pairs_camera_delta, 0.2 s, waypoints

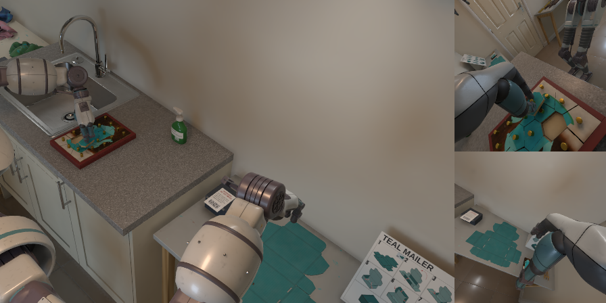R 117 197 1196, -10 74 66, 71 -42 57, 119, tips 21 -14 152, 30 130 154, 6 130 155. L -588 -59 1926, -8 75 66, -49 -61 63, 0, tips 21 -41 153, 25 -70 155, 9 -54 85. Base. Camera 2286, 10 -74 -66

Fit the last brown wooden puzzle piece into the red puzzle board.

R: position x=+0 y=+1 z=+1 rotation rx=-0.1 ry=-0.1 rz=+0.0 thumb thumb_x=+0 thumb_y=+0 thumb_z=+0 index index_x=+0 index_y=+0 index_z=+0 middle middle_x=+0 middle_y=+0 middle_z=+0 | L: position x=-33 y=-20 z=+25 rotation rx=-0.8 ry=+7.8 rz=+8.5 grip=-1 thumb thumb_x=+1 thumb_y=-4 thumb_z=-1 index index_x=+0 index_y=+3 index_z=-1 middle middle_x=+0 middle_y=+0 middle_z=+1 | base forward=+0 left=+0 turn_left=+0.0
